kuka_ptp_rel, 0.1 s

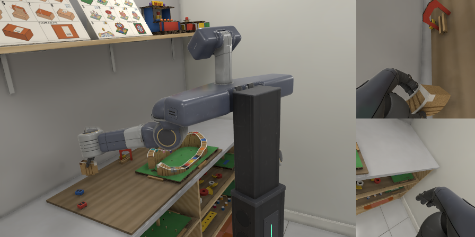R joints 88 29 -26 116 29 -104 -10, 299 -521 173, 0 0 -100, 83 -56 0, 96, tips 15 -12 123, 21 106 124, 4 106 125, -13 107 122, -28 104 102. L joints 39 82 -97 53 75 -37 -18, 716 324 117, 21 35 -91, -86 52 0, 31, tips 15 -24 124, 24 -70 125, 7 -70 125, -10 -42 56, -22 -42 51. Torso joints 638. Base. Camera -689 716 725, 79 -55 -28, -59 -80 -8

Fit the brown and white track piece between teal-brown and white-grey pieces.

R: PTP_REL {A1 0.05, A2 -0.20, A3 -0.05, A4 -0.03, A5 -0.10, A6 0.18, A7 -0.12}
L: PTP_REL {A1 1.46, A2 0.52, A3 0.55, A4 4.19, A5 0.99, A6 -1.13, A7 -0.55}
L: GRIP(16.4)
SET_torso({t1 1.0})
